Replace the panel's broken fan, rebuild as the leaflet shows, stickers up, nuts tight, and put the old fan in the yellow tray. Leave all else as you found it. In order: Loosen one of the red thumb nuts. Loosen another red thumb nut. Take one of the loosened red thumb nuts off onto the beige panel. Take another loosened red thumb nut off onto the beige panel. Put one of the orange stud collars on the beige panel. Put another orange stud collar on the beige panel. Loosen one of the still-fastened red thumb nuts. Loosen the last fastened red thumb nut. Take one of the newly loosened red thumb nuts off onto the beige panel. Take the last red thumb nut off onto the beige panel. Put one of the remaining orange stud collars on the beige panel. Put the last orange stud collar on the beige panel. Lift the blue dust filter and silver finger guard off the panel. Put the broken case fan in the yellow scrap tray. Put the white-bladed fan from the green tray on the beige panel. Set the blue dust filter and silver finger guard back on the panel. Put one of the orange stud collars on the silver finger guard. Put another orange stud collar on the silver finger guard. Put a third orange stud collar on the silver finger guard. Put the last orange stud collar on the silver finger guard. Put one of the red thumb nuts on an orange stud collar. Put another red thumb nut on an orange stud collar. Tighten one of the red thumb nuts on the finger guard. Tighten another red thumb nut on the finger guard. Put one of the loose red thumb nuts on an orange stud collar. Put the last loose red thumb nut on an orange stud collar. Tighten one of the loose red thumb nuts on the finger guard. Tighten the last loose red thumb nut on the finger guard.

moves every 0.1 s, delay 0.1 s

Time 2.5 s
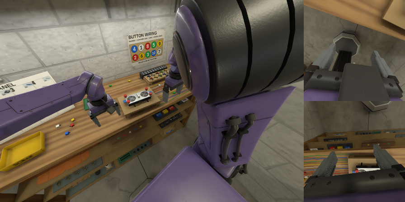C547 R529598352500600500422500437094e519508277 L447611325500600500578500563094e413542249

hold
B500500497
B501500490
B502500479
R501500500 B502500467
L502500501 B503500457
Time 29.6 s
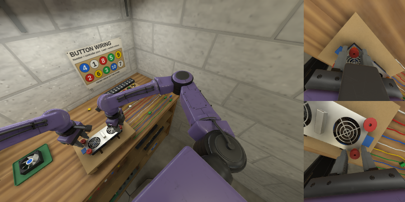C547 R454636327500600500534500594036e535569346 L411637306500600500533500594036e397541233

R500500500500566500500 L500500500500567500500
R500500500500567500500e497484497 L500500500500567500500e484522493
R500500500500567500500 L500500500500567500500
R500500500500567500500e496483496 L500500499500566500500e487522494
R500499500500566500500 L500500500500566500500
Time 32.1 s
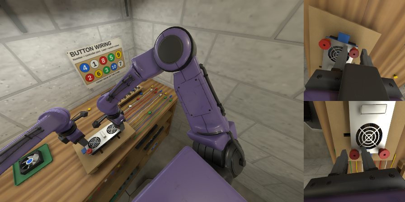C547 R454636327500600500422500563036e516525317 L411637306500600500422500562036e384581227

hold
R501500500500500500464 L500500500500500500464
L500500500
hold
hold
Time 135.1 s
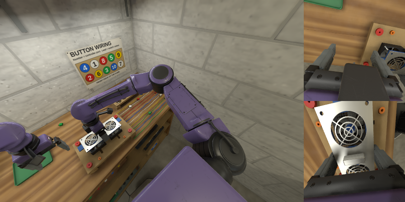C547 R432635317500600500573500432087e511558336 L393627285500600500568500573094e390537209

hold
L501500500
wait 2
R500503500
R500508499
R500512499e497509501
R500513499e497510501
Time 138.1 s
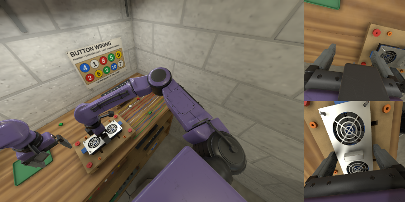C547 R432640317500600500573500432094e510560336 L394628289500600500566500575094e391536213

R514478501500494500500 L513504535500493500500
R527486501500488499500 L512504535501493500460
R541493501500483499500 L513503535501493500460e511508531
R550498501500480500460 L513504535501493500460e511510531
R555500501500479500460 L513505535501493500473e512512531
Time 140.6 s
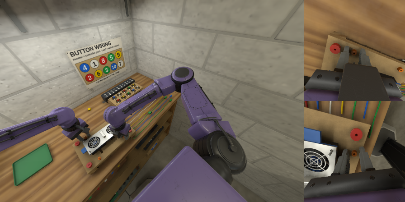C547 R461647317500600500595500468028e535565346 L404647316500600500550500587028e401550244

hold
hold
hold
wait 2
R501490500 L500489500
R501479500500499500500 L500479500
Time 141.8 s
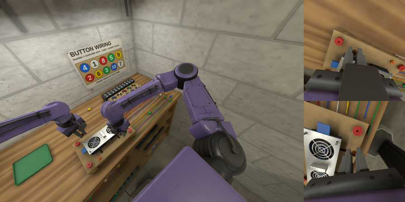C547 R461636317500600500597500477013e537560345 L404636316500600500545500589012e402544241

R485492523500479499500 L514492477500489500500
R485498523500482500500 L515498475500490500500
R487500519500487501500 L513500480499492500500
R492501512500492501500 L509501487
R495501507501495500500 L505501493
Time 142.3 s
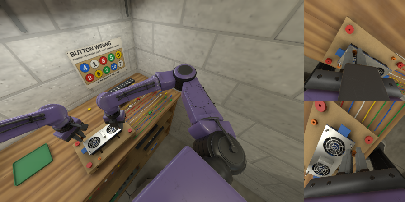C547 R455633325500600499600500506013e536563345 L409633308500600500530500595012e403536235

L502501497500499500500
hold
hold
hold
hold
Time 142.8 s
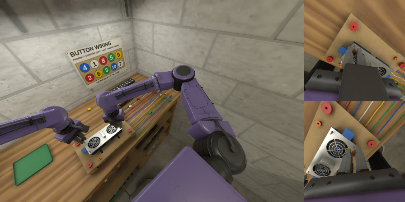C547 R454633327500600500599500510013e535563345 L410633306500600500528500596012e403535235

R500506501 L500506500
R500511501 L500511500
R500512500 L499512500
R500509500 L499508500
hold
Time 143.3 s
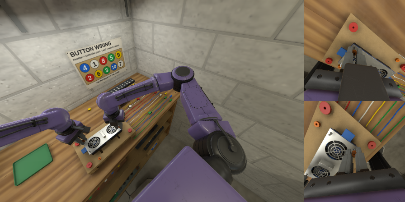C546 R454635328500600501599500510013e534564345 L410636306500600500528500596012e403536236

hold
hold
hold
hold
R500502500 L500503500
R500505500 L500506500
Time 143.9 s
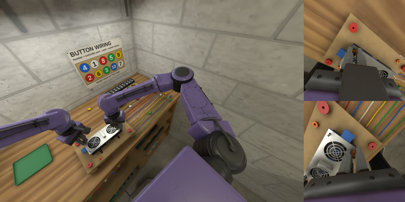C547 R454637327500600500599500510013e534565345 L410637306500600500528500596012e403536236

R500507500 L500507500
R499506500 L500506500
hold
hold
hold
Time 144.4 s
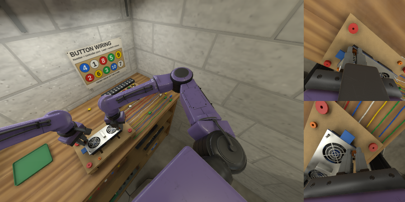C547 R454639327500600500599500510013e534566345 L410639306500600500528500596012e403537237

R500500500500500500515 L500500500500500500516
hold
hold
hold
R500498499 L500498500
R500489499e503498500 L500488500e497497494
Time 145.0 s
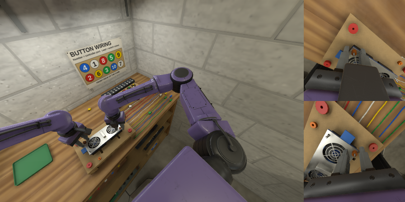C547 R454639327500600500599500510028e534566345 L410639306500600500528500596028e403537237

R499478500500499500500 L501477499
R492476506500494500500 L507475494500497500500
R484481512500488500500 L517481487500493499500
R472489521500481500500 L529490478500489499500
R462496528500475500500e470513495 L537496472500487500500e517476489
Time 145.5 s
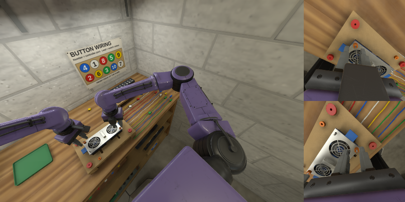C547 R452632329500600500599500517028e533564345 L413632304500600500525500597028e404533233

R456499532500472500500e464517492 L542499468499485500500e520475489
R457502532500472500500e462519489 L543501467499485500500e522477491
R466506526500477501500 L535506473499487499500
R476510518500482501500 L525510481500490499500
R486510511501489501500 L514510489500494500500
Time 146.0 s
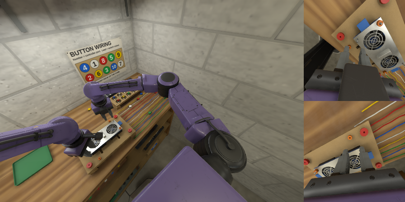C547 R434632343501600499583500555028e516571341 L431632290500600500502500600028e414522229

R492508506501493501500 L507507495500497500500
R496504503 L503503498
hold
L501500499
hold
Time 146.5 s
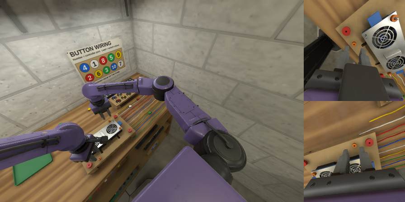C547 R430634345500600500578500562028e514573340 L434634288500600500498500600028e416521230

hold
R500518500 L500518500
R500533499 L501534500e501514522
R501537499 L501537500e501516524
R500526501 L500527501
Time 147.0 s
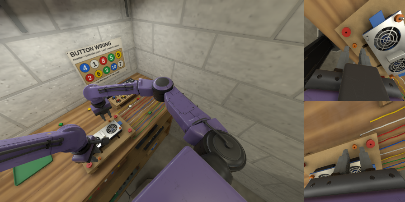C546 R430639345500600500578500562028e513575340 L434639288500600500498500600028e416523234

R500515500 L500515500
R500508499 L501508499
hold
hold
hold
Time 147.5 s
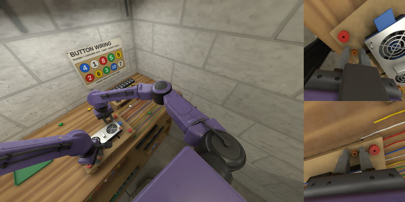C546 R430647345500600500578500562028e513578340 L434647288500600500498500600028e416527239

R500500500500500500472 L500500500500499500472
hold
hold
hold
hold
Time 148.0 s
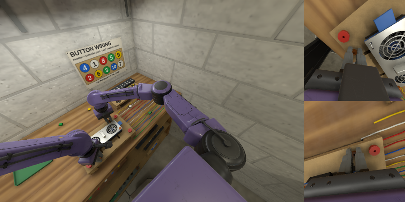C547 R430647345500600500578500562012e513578339 L434647288500600500497500600012e417527239

hold
R500490500 L500490500
R500480500500499500500e501493501 L500479499
R500472500500496500500e503491502 L500471499500498500500
R501471499500491500500 L500471499500495500500
R503473499500486500500 L498474501500492500500
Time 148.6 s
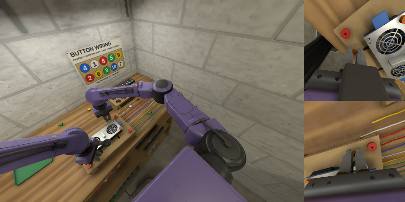C547 R430639345500600500575500566012e514576340 L434639288500600500495500600012e417523233

R506477497500482499500 L494478504500490500500
R515485492500480499500 L485485509499490500500e495499493
R523492487500480500500 L477492513499489500500
R525497487500483500500 L475498513500491500500
R521500490499487500500 L480501510500493500500
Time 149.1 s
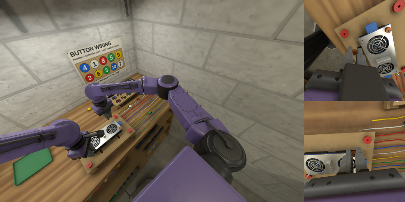C547 R436632342499600501555500583012e519573342 L428633291500600500481500598012e416521230

R514502493499491499500 L487501507500496500500
R508502496 L493501504500497500500
hold
L499500500
hold
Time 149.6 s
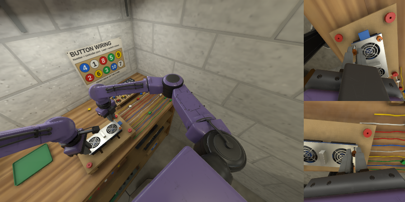C547 R441633339500600500546500589012e525573344 L424633294500600500475500597012e414523231

hold
R499500500 L500500500
R498501501 L499501501
R499506501e498508500 L499506501
R499511500 L500511500
R500511500 L500511500
R500508500 L500508500
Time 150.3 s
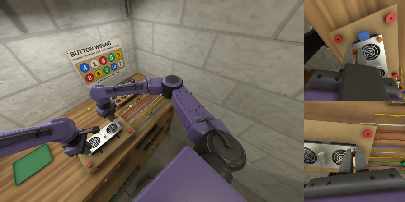C547 R441635340500600500546500589012e524575344 L424635294500600500475500597012e414523232

R500507500
hold
hold
L500500500
hold
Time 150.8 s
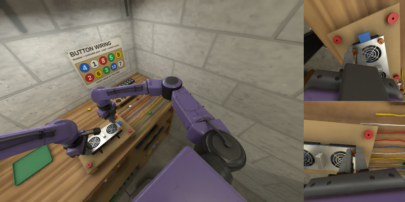C547 R441637340500600500546500589012e524576344 L423637294500600500475500597012e414524233

hold
hold
hold
L499501500
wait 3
R499503500 L500502500
R499505500 L500505500
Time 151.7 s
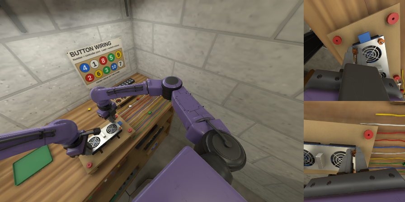C547 R441637340500600500546500589012e524576344 L423637294500600500475500597012e414524234

R499507500 L500507500
R499506500 L499506500
R499504500
hold
hold
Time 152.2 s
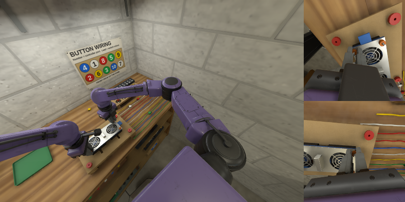C547 R441639340500600500546500589012e524577344 L423639294500600500475500597012e414525235

R499501500500500500516 L500501500500500500516
hold
hold
L500500500
R501498500 L500498500
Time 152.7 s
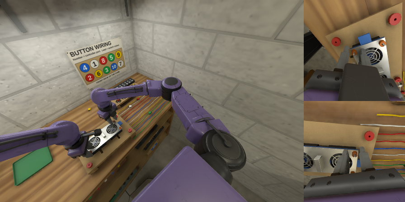C547 R441639340500600500546500589028e524577344 L423639294500600500475500597028e414525235

R501490500 L500489500e497497494
R500482502500497500508 L500481498500499500508e498492488
R499482512500483500500 L501481487500491500500e503486482
R498487524500468500500 L502487475500483500500e510482480
R498496531500460500500 L503496468500478500500e512482481
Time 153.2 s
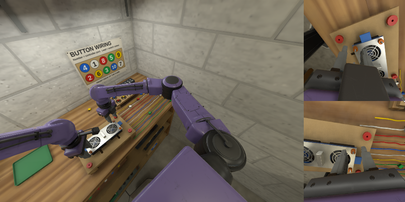C547 R440634342500600500536500593036e524575344 L424634291500600500470500595036e414523231

R497501530500462500500 L503501470500479500500
R498504522500472500500 L502504478500484500500
R499503513500482500500 L502503486500491500500
R500501506 L501501493500496500500
hold
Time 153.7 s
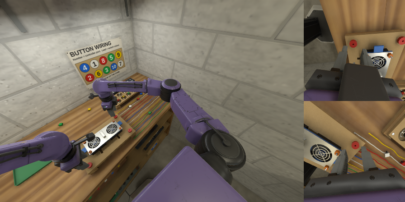C547 R440634352500600499490501600036e523579343 L424634281500600501447500585036e419517225

R500500501
hold
hold
R499518500 L499518500
R498533500e498518498 L499534500
R499537501500499500500e498522497 L500538500499500500500
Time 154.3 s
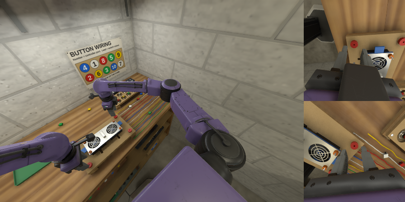C546 R439637353500600500490500599036e522581343 L424637281500600500446500584036e419519229

R499527502 L500527501e498512520
R500515500 L500514501
R500508498 L500508499
hold
hold
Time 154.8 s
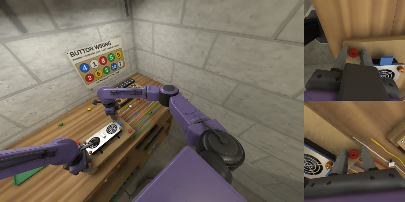C547 R439647353500600500489500599036e522586342 L424647281500600500446500584036e418522234

hold
R500500501500500500464 L500500500500500500464
R500500500
hold
hold
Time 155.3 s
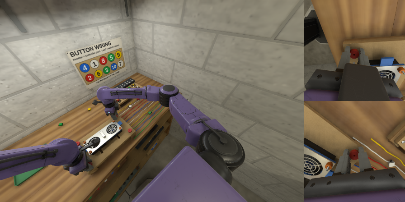C547 R439647353500600500489500599024e522586342 L424647281500600500446500584023e419522235

hold
hold
R500490500 L501490500
R500480500 L501479500
R501471500500496500500 L500472500500498500500
R501470499500492500500 L500471500500495500500
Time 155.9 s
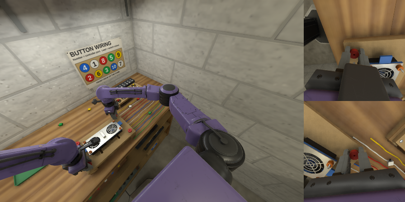C547 R439644353500600500489500599024e522585342 L424644281500600500446500584023e419521232

R501473497500487500500 L500474502500492500500
R501477492500483500500 L500477508500491500500e503493489
R503485481500481500500 L498485519500490500500
R505492471500481500500 L497492529500490500500
R505498469500484499500e504503501 L497499530500492500500
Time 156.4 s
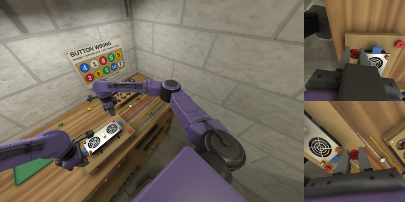C547 R439633350500600500469500595024e523579344 L424633284500600500437500578023e420516227

R504501474499488499500 L498501525500494500500
R502502483499492499500 L498502516500496500500
R501501490 L498501509500497500500
R501500495500498500500 L499500503
R500500498
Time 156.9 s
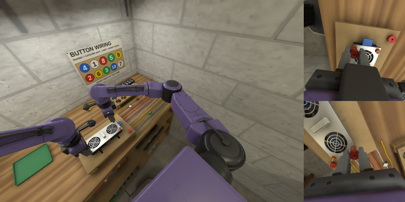C547 R441633340500600500452500588024e525580344 L423633294500600500430500571023e422520233

hold
hold
hold
R500505500 L500505500
R500510500 L501510500
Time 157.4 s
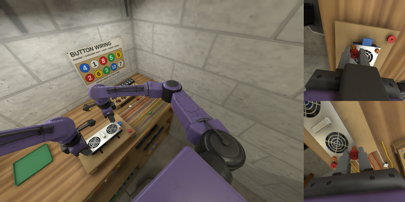C547 R441633339500600500452500588024e525581344 L423633294500600500430500571023e422520233

R500511500 L501511500
R500508500 L500508501
R500506500
L499502500
hold
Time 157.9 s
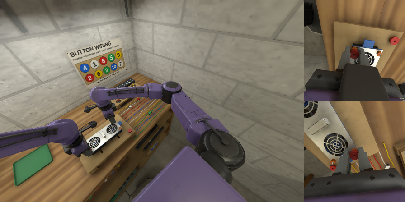C546 R441637340500600500452500588024e524582344 L423637294500600500430500571023e421521236

hold
R500501500500523500500 L500501500500523500500e486505495
R500501500500546500500 L500501500500546500500
R500501500500563500500e500487501 L500501500501563500500e466515489
R500501500500566500500 L500501500500567500500
R500501500500567500500e499487500 L500501500500568500500e465520489
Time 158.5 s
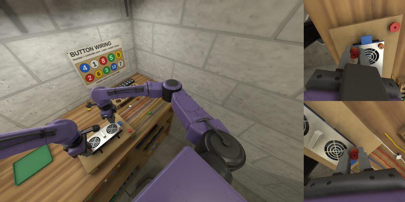C547 R441636340500600500494500600024e524579344 L423637294500600500466500594023e415524234

R500501499500567500500 L500501500500567499500
R500501499500567500500e498484499 L500501500500567499500
R500501499500567500500e498486499 L500501499500567500500
R500501499500567500500 L500501499500567500500
R499501498500566500500 L500501499500567500500e475525492
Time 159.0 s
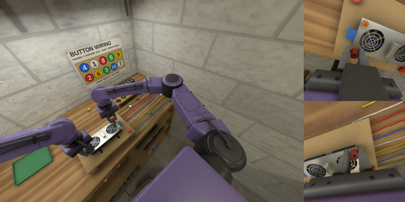C547 R441636340500600500583500555024e524572344 L423636294500600500565500576023e401533229

R499501498500566500500 L499501499500567500500
R499501498500567500500e496484497 L499501499499567500500e479527493
R499501498500567500500 L499501499499568500500
R498501498500567500500e495485496 L499501499499567500500e484525494
R498501498500566500500 L498501499500567500500
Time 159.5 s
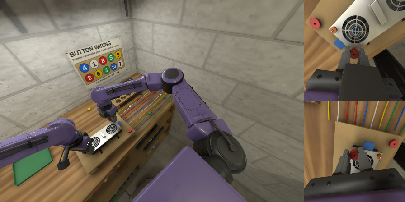C547 R441636340500600500590500456024e523564342 L423637294500600500599500483023e391544226

R498501498500567500500e494484494 L498501499500567500500e487523495
R497501499500567500500 L498501499500567500500
R497501499500567500500 L498501499500567500500e490523496
R498501499500567500500 L498501499500567500500
R498501500500567500500e493483491 L498501500500567500500e493522497
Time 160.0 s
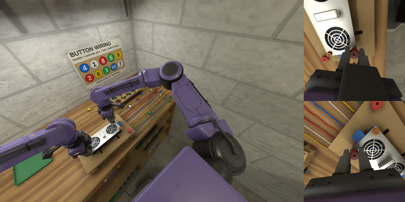C547 R441637339500600500507500400024e520556340 L423637294500600500535500406023e385554224

R498501500500566500500 L498501500500567501500
R498501500500566500500e492483489 L498501500500566501500e494521498
R498501501500567500500 L498501500500566501500
R498501501500567500500e490482487 L498501500500567500500e495520498
R498501501500567500500 L498501500500567500500
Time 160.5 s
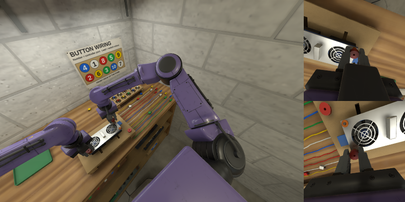C547 R441636339500600500418500443024e517547335 L423637294500600500437500422023e383563222

R499501501500563500500 L499501501500563501500e497518499
R499501501500544500500 L499501501500543501500
L499501501500522500500
hold
hold
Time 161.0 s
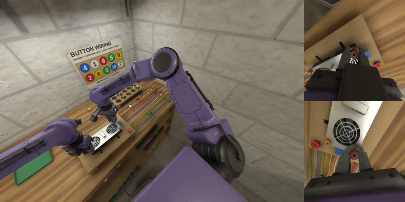C546 R441636339500600500402500519024e514541330 L423637294500600500400500491023e382569222

hold
R500501502500500500512 L499501501500499500513
hold
hold
R499500500
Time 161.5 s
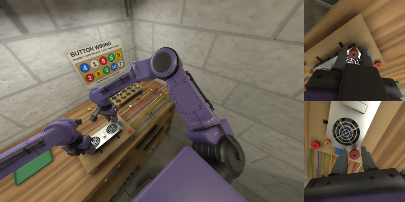C547 R441637340500600500402500520036e514541330 L423637294500600500400500492036e382569222

R500500499501496500500 L501499499500496501500
R500500498500477500500e504508507 L501499499500477501500
R500500499500455500500 L501500500500455500500
R500500501500439500500e511519517 L500500501500439500500e503485502
R500500501500434500500 L500500501500434500500
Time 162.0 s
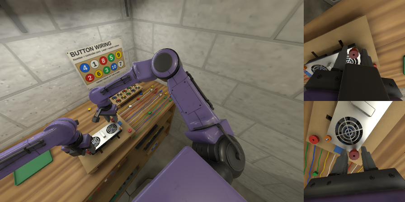C547 R441637339500600500401500486036e516544333 L423637294500600500409500459036e383565222

R500500500500433500500e510521515 L500500500500433500500
R500500499500434500500 L500500499500433500500
R500500500500434500500e509521512 L500499499500433500500e505482502
R500500500500434500500 L500499500500434500500
R500500500500433500500e507521510 L500500501500434500500e507482503
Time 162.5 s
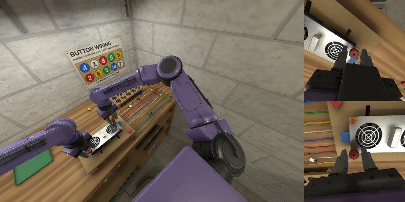C547 R441637339500600500462500407036e520553339 L423637294500600500489500401036e385557223

R500500500500433500500 L500500501500434500500
R500500500500433500500e506520508 L500499500500433500500e509480504
R500500500500434500500 L500499499500433500500
R500500500500434500500e505519506 L500499499500433500500e511479504
R500500500500433500500 L500500500500434500500
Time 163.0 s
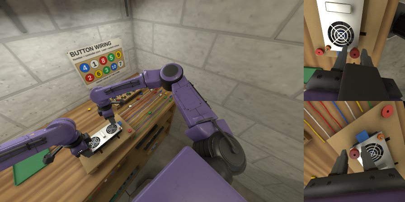C547 R441637339500600500552500415036e522560341 L423637294500600500574500432036e388549225

R501500500500433500500e505519505 L500500500500434500500e514479506
R500500500500433500500 L500500500500433500500
R500500500500434500500e504518504 L501500500500433500500e517478506
R500500500500434501500 L500499500500433500500
R500501500500434501500e504518503 L500499500500434500500e521478507
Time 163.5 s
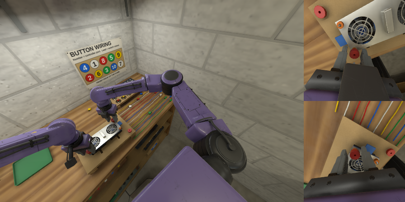C547 R441637339500600500600500502036e523568343 L423637294500600500596500530036e395539227

R500500500500433500500 L500499500500434500500
R500500499500433500500e501518501 L500500500500434500500e525478508
R500500500500433500500 L500500500500433500500
R500500500500433500500e502518501 L500500500500433500500e529480509
R500500500500433501500 L500499500500433500500
